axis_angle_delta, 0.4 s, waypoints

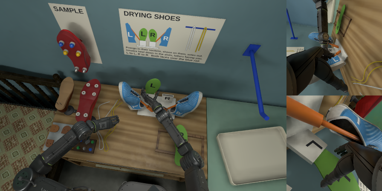R 728 44 904, 99 -2 -10, 2 100 -4, 81, tips 13 -11 103, 18 88 105, 4 90 105, -11 90 102, -24 88 86. L 474 255 956, 60 8 -79, -14 99 0, 81, tips 13 10 103, 17 -87 105, 4 -90 105, -10 -90 102, -23 -88 85. Base. Camera 141 18 1953, 47 6 -88, 14 -99 1

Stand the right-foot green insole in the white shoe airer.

right position: -7.3 -7.7 6.3; rotation: 0.49 0.84 -0.23 19.4; thumb: 0.0 0.0 0.0; index: 0.0 0.1 0.0; middle: 0.0 0.0 0.0; ring: 0.0 0.0 0.0; little: 0.0 0.0 0.0
left position: -0.7 -15.5 -5.2; rotation: -0.25 0.86 -0.44 23.3; thumb: 0.0 0.0 0.0; index: 0.0 -0.2 -0.1; middle: 0.0 0.1 0.1; ring: 0.0 0.0 0.0; little: 0.0 0.0 0.1
base: 0.0 0.0 0.0
